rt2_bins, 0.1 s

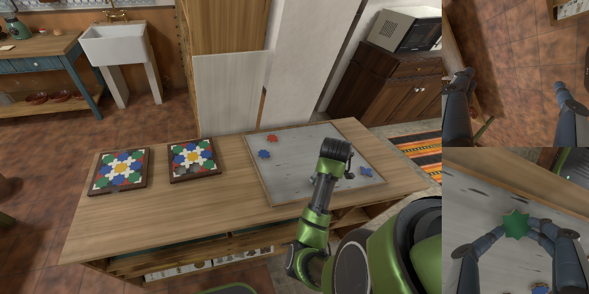R 440 -501 847, -1 2 -100, -43 90 2, 37, tips 0 -27 144, 12 28 147, -12 27 146. L 166 491 650, 13 42 -90, -27 -85 -44, 126, tips 0 75 145, 12 -74 147, -12 -74 146. Base. Head -12 47. Camera 110 -17 1499, 67 -14 -73, -21 -98 0

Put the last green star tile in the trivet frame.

0 131 135 132 128 128 132 210 128 128 128 128 129 128 128 128 128 128 128 128 128 128 128 0 128 128 128 128 128 128 128 128 128 128 128 128 128 128
